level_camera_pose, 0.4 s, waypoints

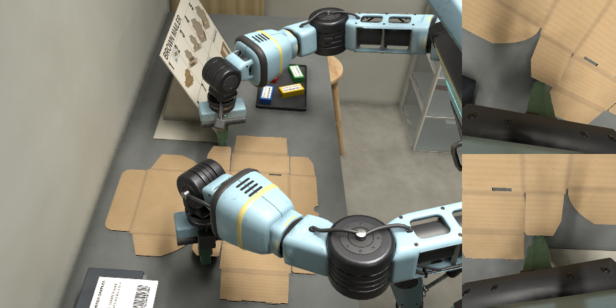R -17 861 1011, 1 100 6, -98 2 -18, 0. L -48 860 639, 0 100 -4, 98 1 18, 0. Base. Camera 901, 0 67 74, 100 -1 0
R496715503501600506402502482000 L488715410500600496598501518000 B500500500

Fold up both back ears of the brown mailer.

R495708494501600505402502481000 L489708419500600497598500518000
